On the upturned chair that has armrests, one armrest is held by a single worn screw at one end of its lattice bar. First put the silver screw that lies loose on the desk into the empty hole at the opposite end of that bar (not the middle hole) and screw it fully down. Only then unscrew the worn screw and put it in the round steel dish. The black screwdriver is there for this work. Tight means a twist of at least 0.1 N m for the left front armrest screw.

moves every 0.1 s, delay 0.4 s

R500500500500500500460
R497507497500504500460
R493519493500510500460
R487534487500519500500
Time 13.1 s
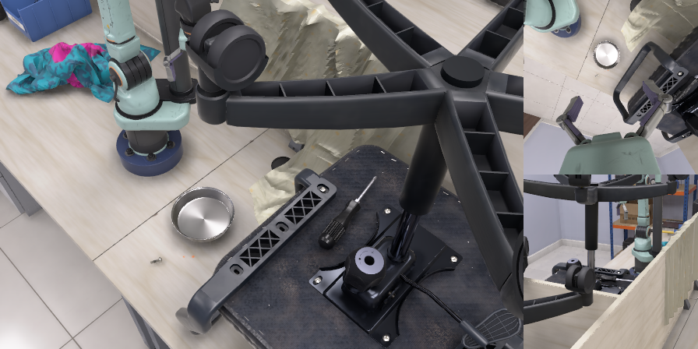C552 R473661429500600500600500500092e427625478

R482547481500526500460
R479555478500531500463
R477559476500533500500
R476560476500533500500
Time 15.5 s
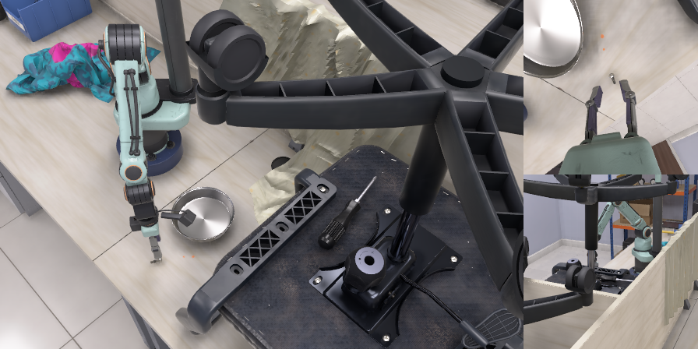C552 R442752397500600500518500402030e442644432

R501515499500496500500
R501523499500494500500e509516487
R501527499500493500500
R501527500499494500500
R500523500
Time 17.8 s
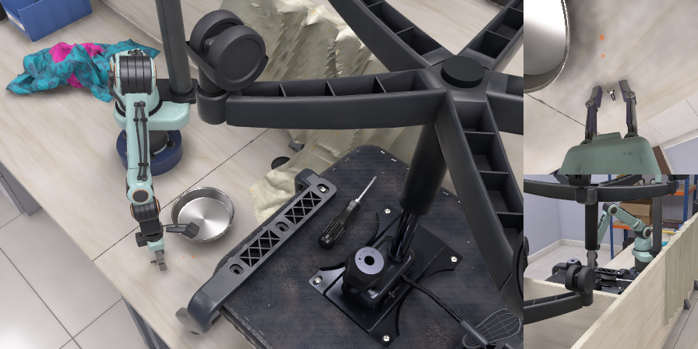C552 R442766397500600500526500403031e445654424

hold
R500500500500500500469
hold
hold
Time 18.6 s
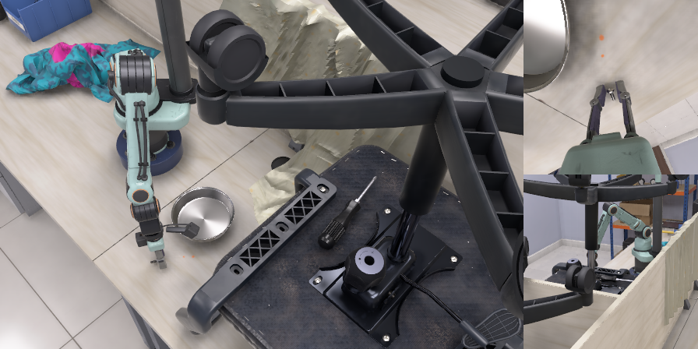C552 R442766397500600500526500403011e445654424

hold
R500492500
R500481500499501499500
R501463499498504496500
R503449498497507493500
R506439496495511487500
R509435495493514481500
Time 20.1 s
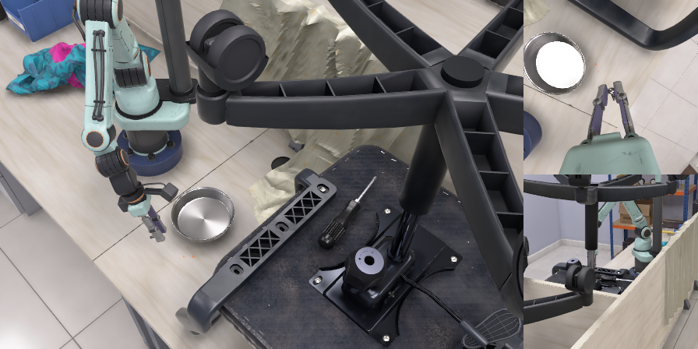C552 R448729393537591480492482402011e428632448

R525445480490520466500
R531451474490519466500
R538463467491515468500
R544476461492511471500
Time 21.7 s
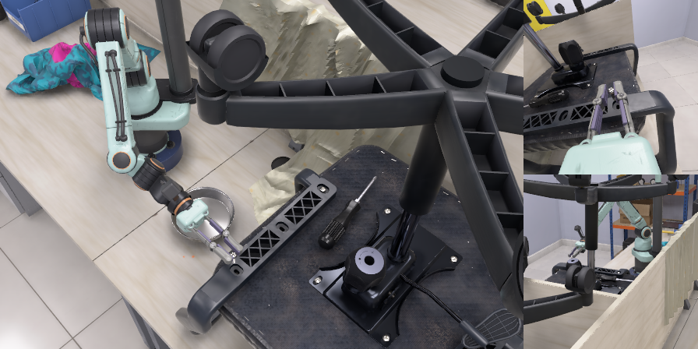C552 R487694360572516433432500427011e435640435

R499504500
R498508501
R498512501
R498513501
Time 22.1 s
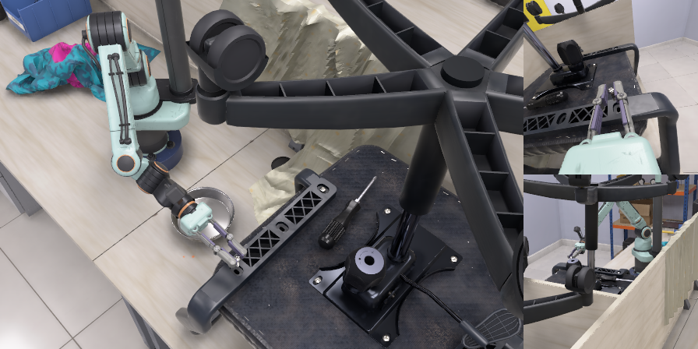C552 R487695359572516433432500427011e435640435

R499513500
R499511500
R500507500
hold
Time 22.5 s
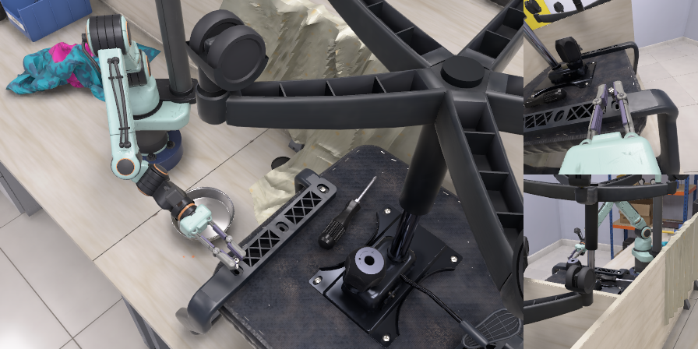C552 R487698359572516433432500427011e435642433

hold
hold
hold
hold
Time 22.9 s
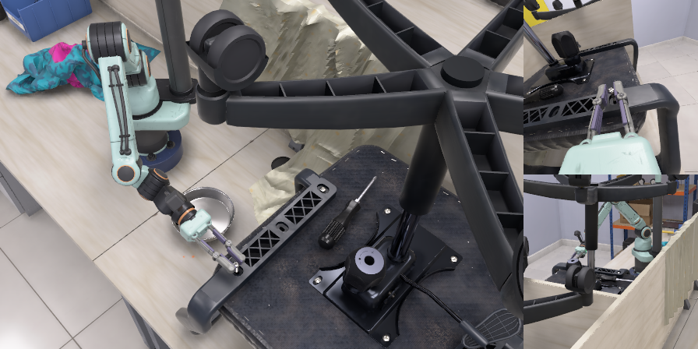C552 R487700359572516433432500427011e435643432

R501501500
R501502500
R501504500
R500504500
R500504500
R500504500
R500504500
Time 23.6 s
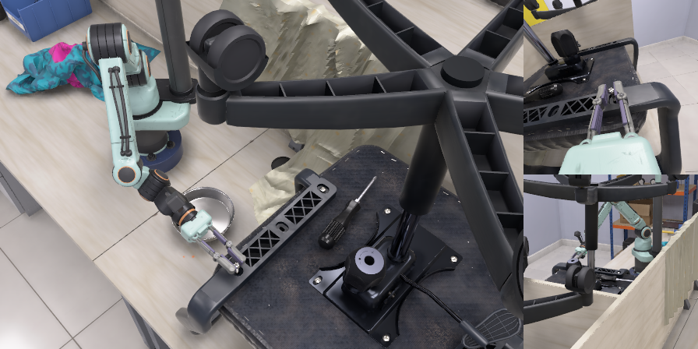C552 R487701359572516433432500427011e435643431

R500504500
R500505500
R500505500
R500505500
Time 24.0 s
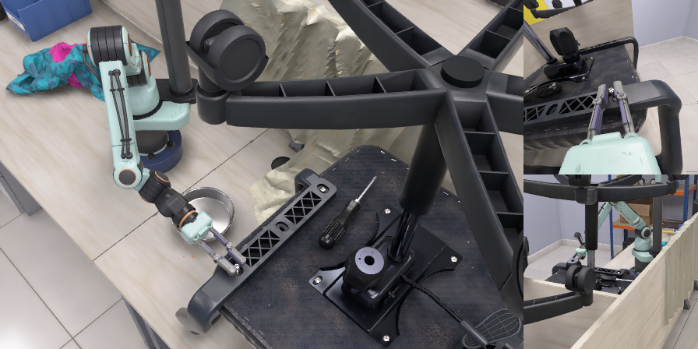C552 R487702359572516433432500427011e435644431

R500504500
R500504500
R500500500
hold
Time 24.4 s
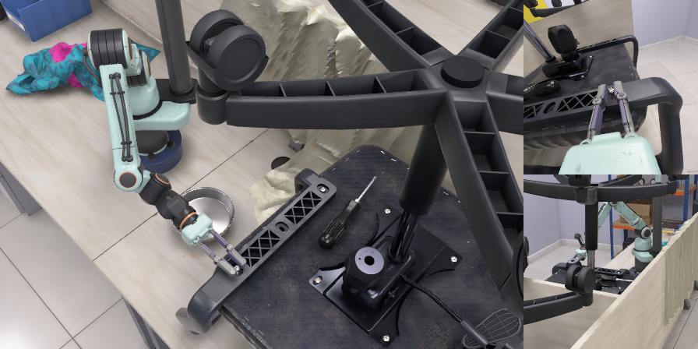C552 R487704359572516433432500427011e435645429

hold
hold
hold
hold
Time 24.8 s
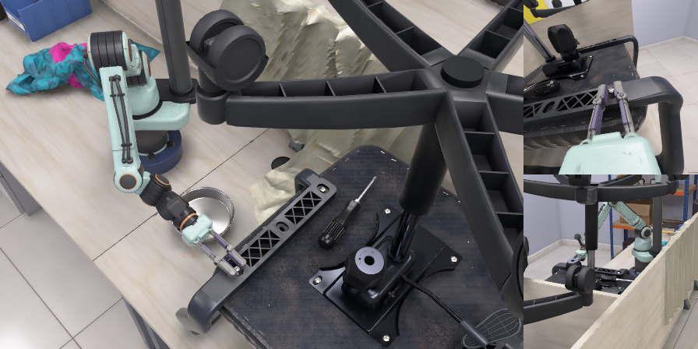C552 R487704359572516433432500427011e435645429

R500500500500500500513
hold
hold
R500500501
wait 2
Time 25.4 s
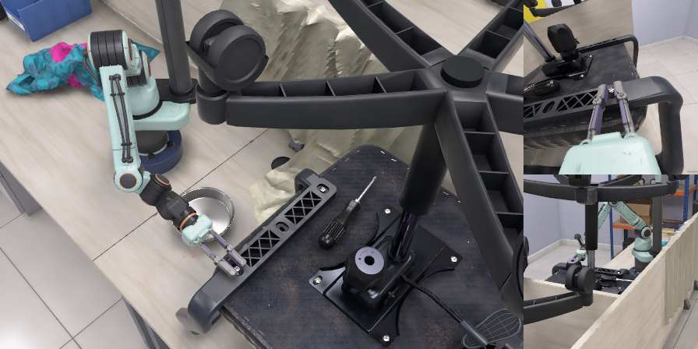C552 R487704359572516433432500427018e435645429

hold
R501487501500499504519
R505476503499497510500
R512471508497491520500
R519474513496486530500
R523481516495483537500
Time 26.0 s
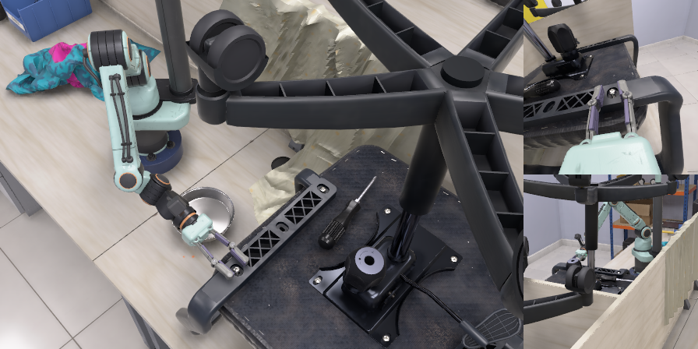C552 R487704360572516433432500427024e435645430

R525486518494481541500
R526489519493480542500
R527490519494479542500
R529491519494478541500
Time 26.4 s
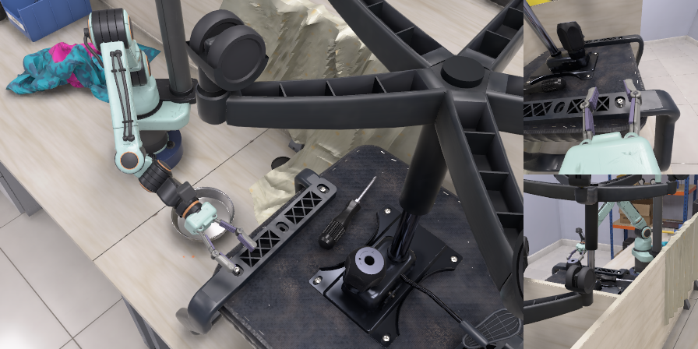C552 R491696362574531440442483420043e437637440

R531492520494476540500
R535494521495474538500
R538496521496472537500
R542499521497469534500
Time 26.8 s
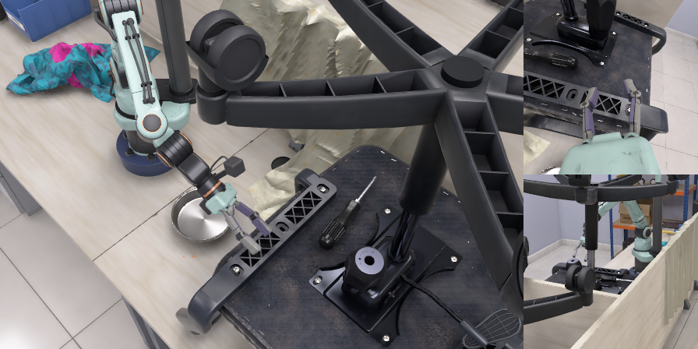C552 R499693367566557451471459414043e440634446

R544500520499467532500
R543503519500468528500
R541505516500470525500
R536508513501473521500
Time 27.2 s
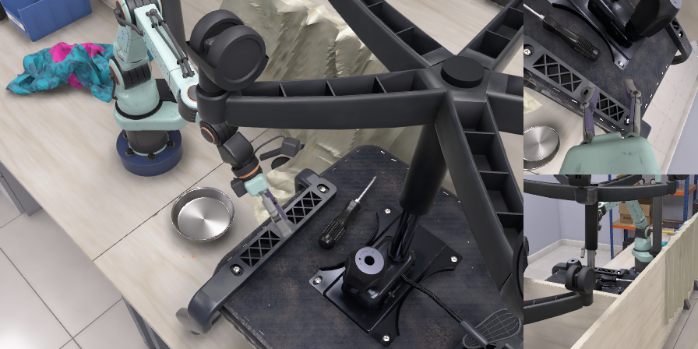C552 R511690374546581464521451416043e452638446

R528514508501479516500
R519518504501485511500
R510515502501491507500
hold
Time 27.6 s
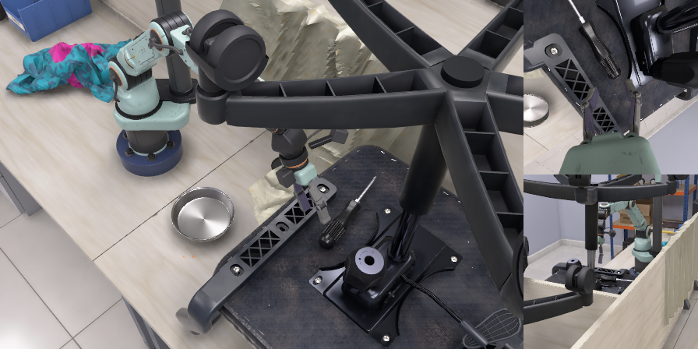C552 R524691380530592476559462428043e462647441

hold
R501500500500500500500
hold
hold
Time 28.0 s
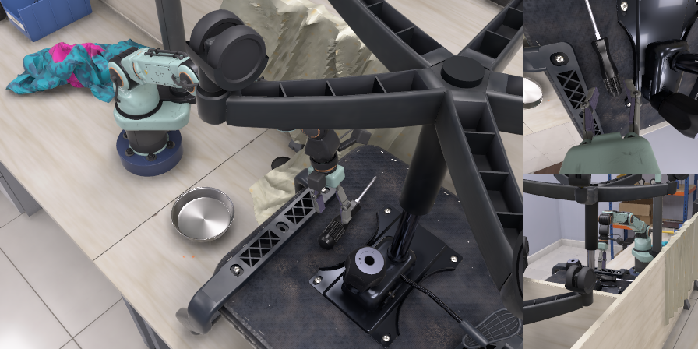C552 R532696382519597482577474442043e473665434

R501505498
R502511497500501499500
R503519495
R503523495500502499500
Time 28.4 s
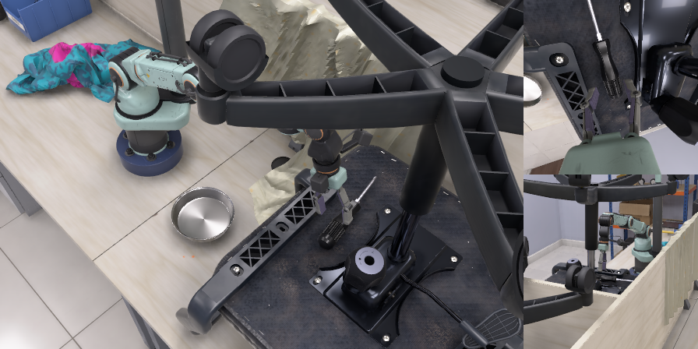C552 R532696382519597483578474443043e474666433

R503522495
R503518496
hold
hold
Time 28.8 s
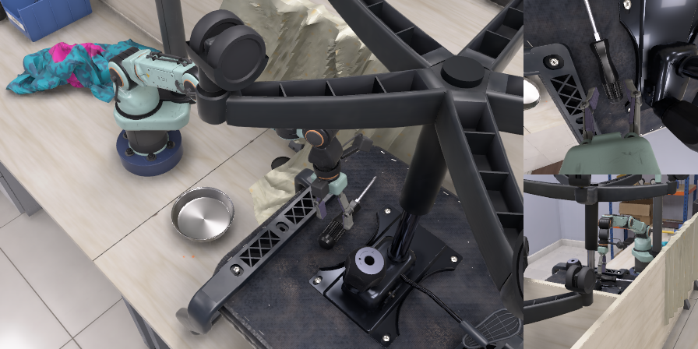C552 R533701380519597482577474442043e473666433

hold
hold
R500500500500500500460
R500500500500500500460
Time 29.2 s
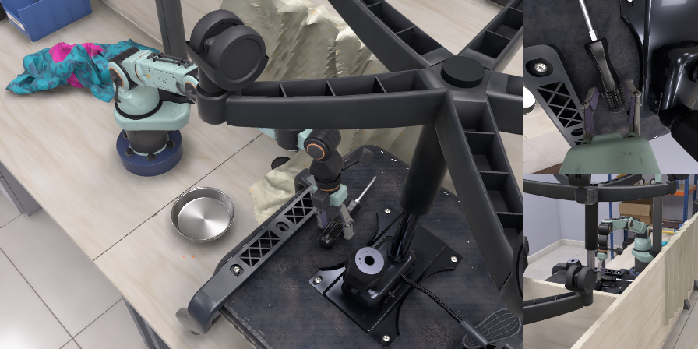C552 R533706380519596482577474441043e474667433

R500500500500500500460
R500500500500500500466
hold
hold
hold
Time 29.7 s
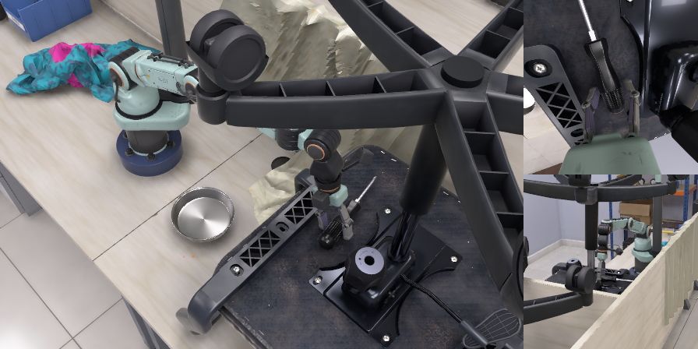C552 R533706379520596482577474441032e474667433

hold
R499495501
R497487502499500500500
R490470502494496498500
R481456502489492497500
R473453498481486496500
R467458494475481494500
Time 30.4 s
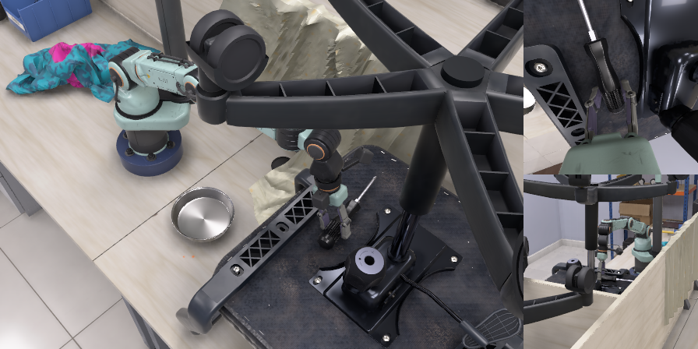C552 R533705380519596482577474441031e474667433

R464464490471478493500
R461467487470477492500
R461469486469477493500
R461471486468477493500
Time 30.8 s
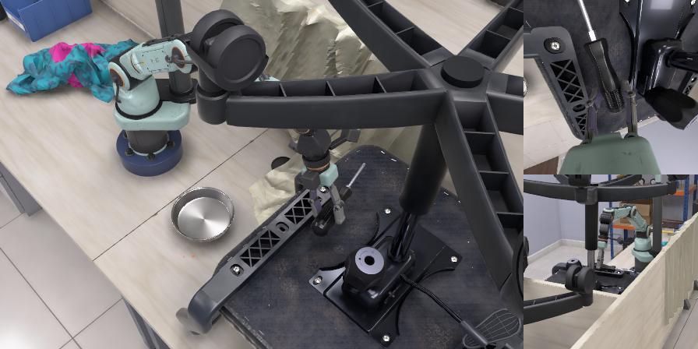C552 R528693380525592471581464454031e469654440

R463473485466478494500
R463474483465479496500
R465475481464480498500
R465477478463482500500
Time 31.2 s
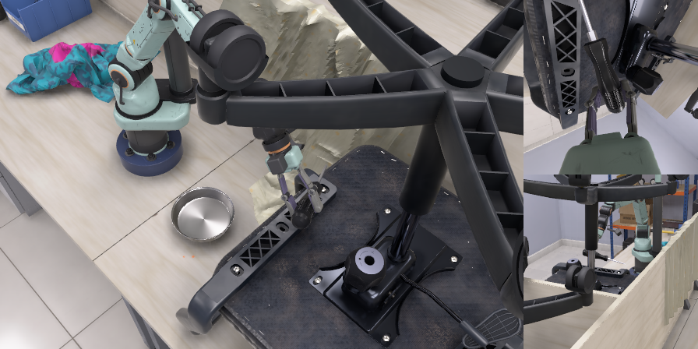C552 R514681375544574449584446496031e457636458

R466479475462485502500e492499493
R466482473461487503500
R468483471461489504500
R468485471461490504500
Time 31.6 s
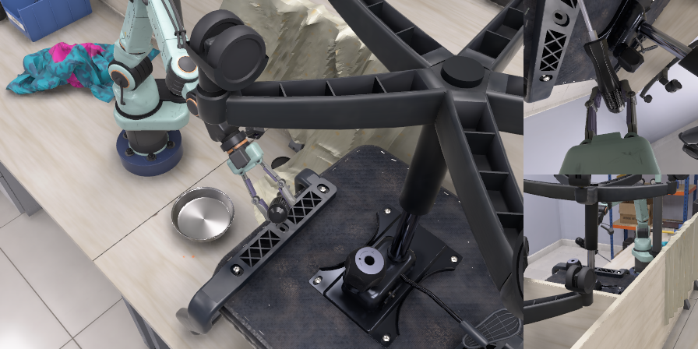C552 R504674370558552438580448532031e450631461

R471488473464491504500
R474492476468493503500
R481500483477495502500
R488508489486497501500
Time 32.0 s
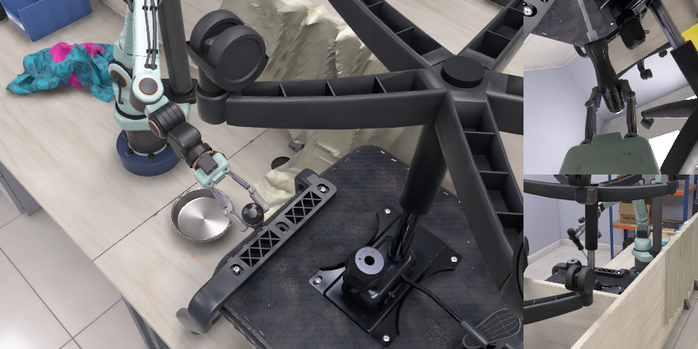C552 R493667360568523430573475563031e449633455

R494509495493499501500
R498506498
hold
hold
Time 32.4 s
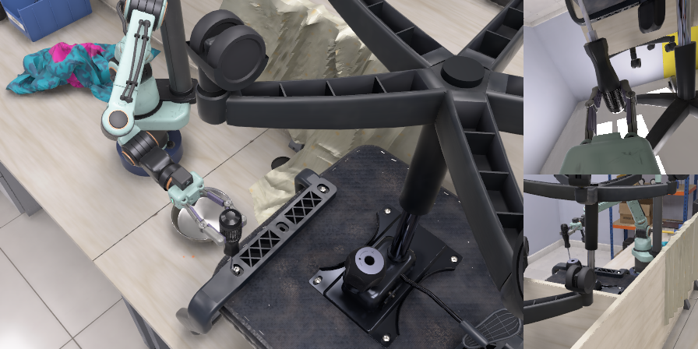C552 R486667354572504431569497572031e450637445

hold
R500503500500500500506
R500506500
R500506500501499502500
R499507501504499504500
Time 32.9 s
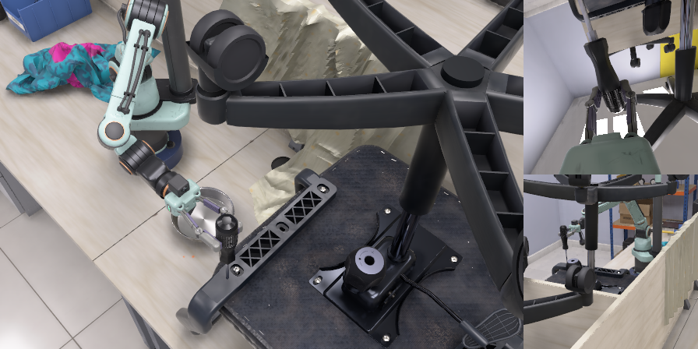C552 R485668353572503431569500572031e450638444

R498507503509499510500
R496507505514500514500
R494507506518500518500
R493507506519501519500e499493512
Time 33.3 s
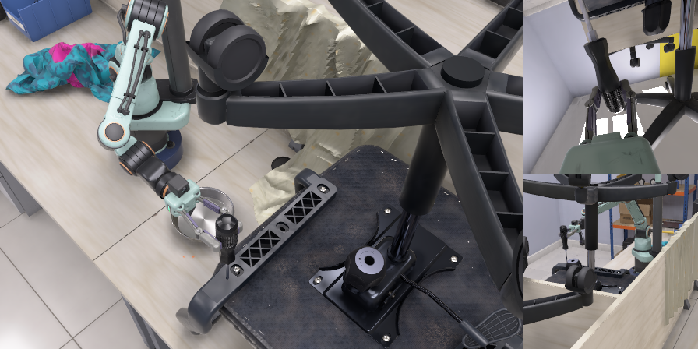C552 R485668354573503431569500573032e450639444

R493507506519501519500
R494507505519501519500
R494507505519501520500
R494507505519500520500
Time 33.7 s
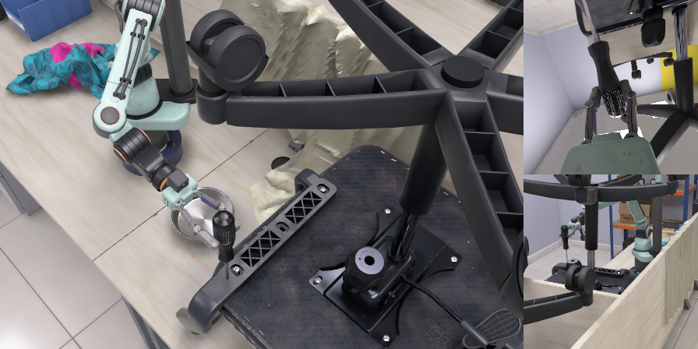C552 R484669355571525434568501573032e448636448

R494507505519500520500
R495507505519500520500
R496508505519501520500
R496508504519501519500
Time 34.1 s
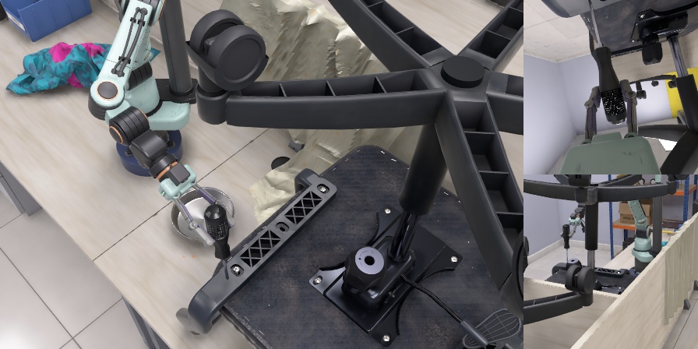C552 R482669357562551441568500573032e448635449

R496508503517501517500
R496507502514500514500
R497508502512500513500e480523463
R497508501510500512500e479525464
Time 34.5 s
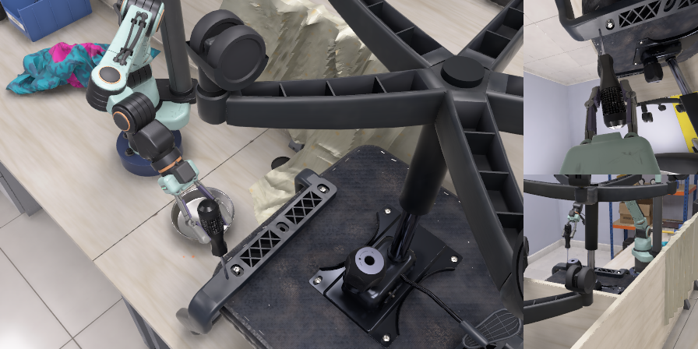C552 R480670359549574454568500573032e448639442

R496506499509501511500
R495500500509501509500
R495499501509501509500
R496497501509501510500
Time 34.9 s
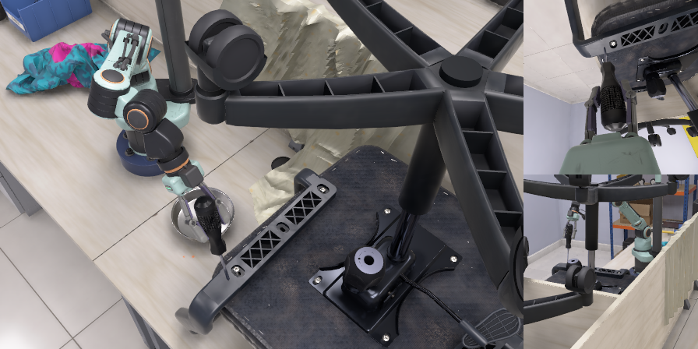C552 R480673359536587466568500573032e442646431

R497495503509500509500
R497495505508500507500
hold
hold
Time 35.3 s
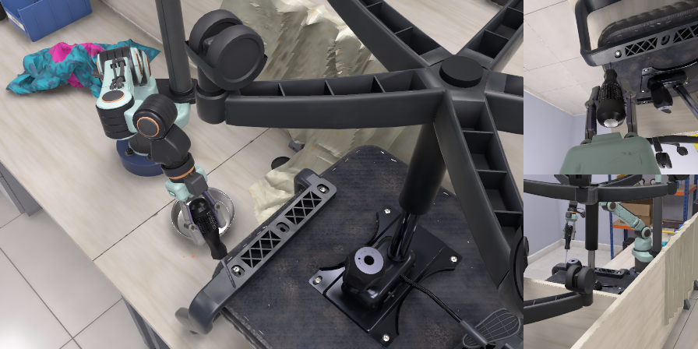C552 R479673359526593474569501572032e440652423

hold
hold
hold
R502497502499491502500
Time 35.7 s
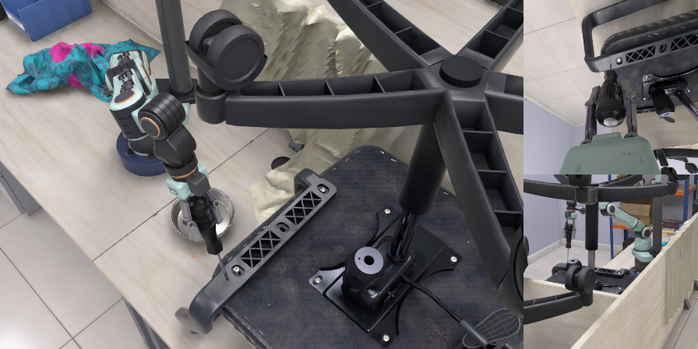C552 R478672360521596480569500572031e443656421

R504494503497482505500e507500502
R507494505495472508500e509498504
R508495506494465510500e509495507
R509497507493461511500e509495507
R509497507493459511500e509495507
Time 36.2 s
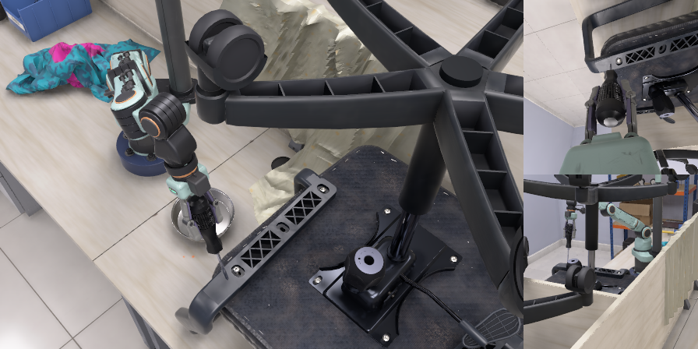C552 R478671360520596481566501575031e444657421

R509497507493458512500e509495507
R509498507493458512500e509494508
R509498507493458512500e508495507
R509499506493459511500e506494507
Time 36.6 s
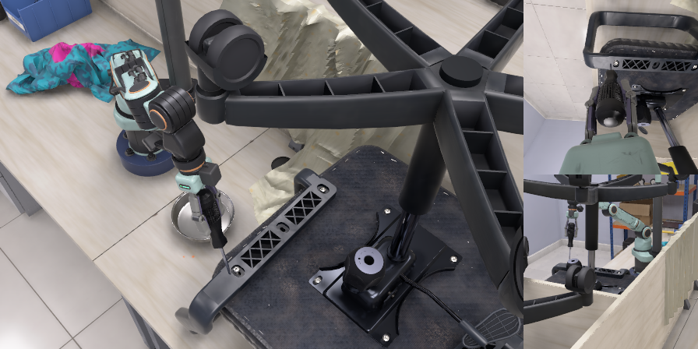C552 R481670362517597481532512594031e447655423

R508499505494465510500e504495506
R506500504495473507500e502496505
R504500503497484504500e501497503
R502501501499492502500
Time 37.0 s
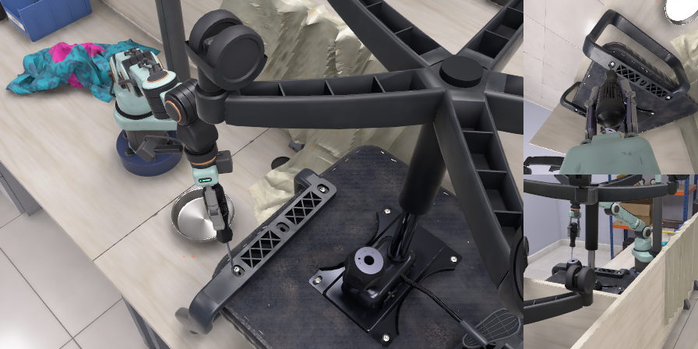C552 R483669364514597481491520597031e449654425

hold
R500500500
hold
hold
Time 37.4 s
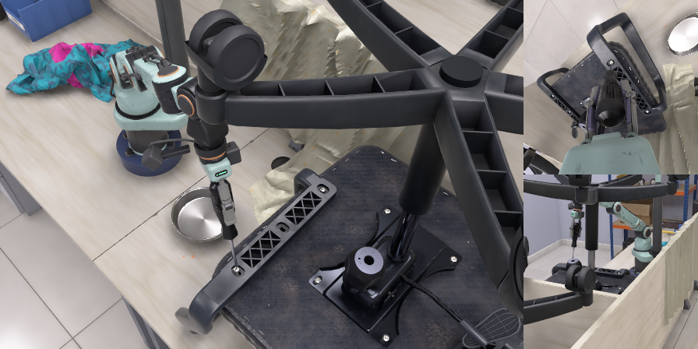C552 R485669366511597479457524587031e450653427

R500501500
R499503500
R499506500499500500500
R498508500
R499509499
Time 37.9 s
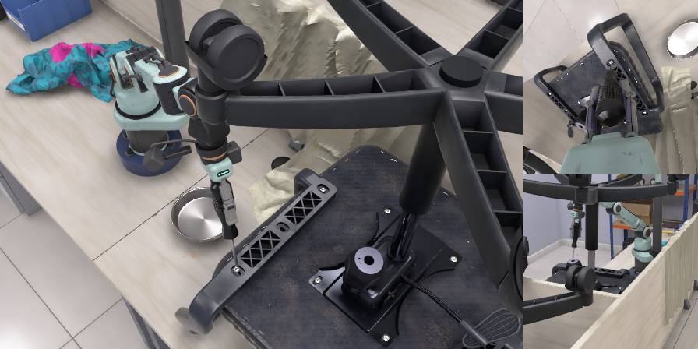C552 R485669366511597480455523586031e450653427

R500510498
R501513497
R502515496
R502516496
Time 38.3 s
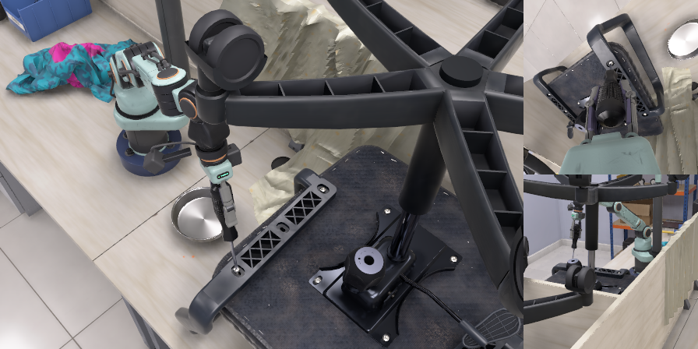C552 R485671366511597479455524586032e448650429

R502515496
R502514497
hold
R502512497
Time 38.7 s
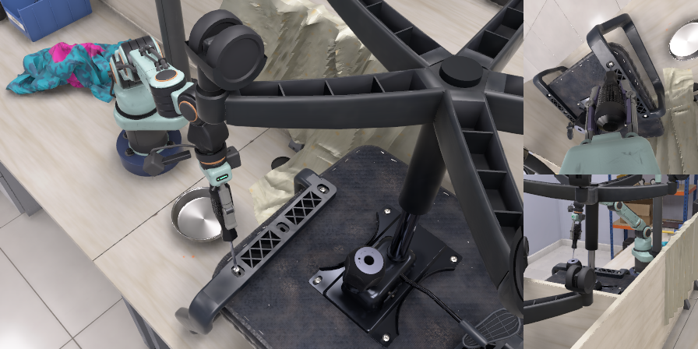C552 R485673365511597478455524586032e448649429

hold
hold
hold
R501510497501499501490
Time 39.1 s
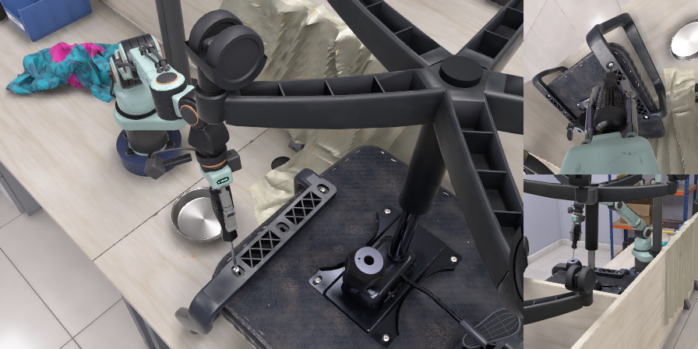C552 R485674365512597478456525586032e448648430

hold
R501510497
hold
hold
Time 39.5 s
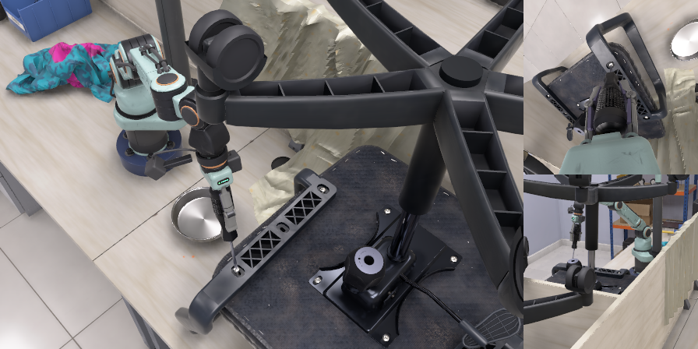C552 R485674365511597478456525586031e448649430

hold
R502504493502500503500
R503501494504500503500
R502501495504500502500
R501502498503504500500
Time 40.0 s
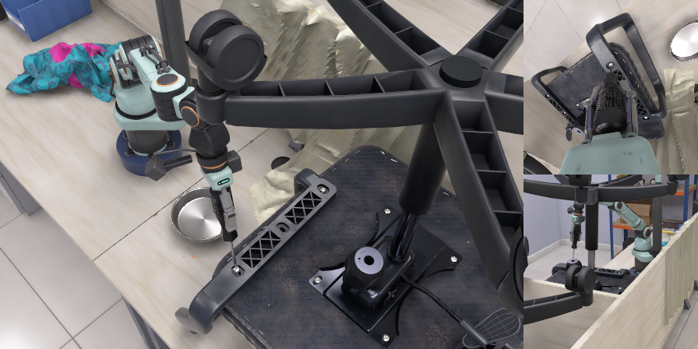C552 R485674365511597478455525586031e448649429

R501502499503522496500e504497504
R501502500505544492500e502488510
R501502500506560489500
R500502500507568488500
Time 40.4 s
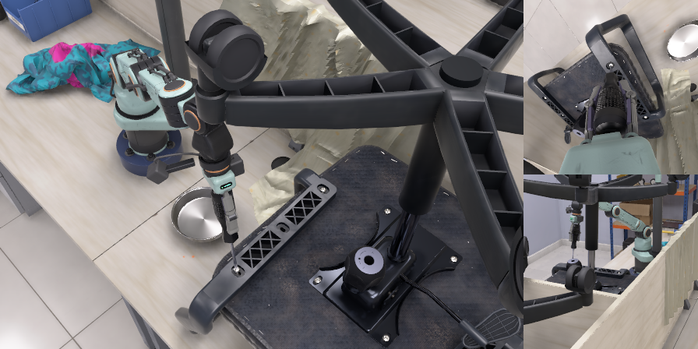C552 R486674364509598482454520587031e451656424

R500502500507571487500
R500502500507572487500
R501503500507572487500e508507499
R501503500507572487500e505506498
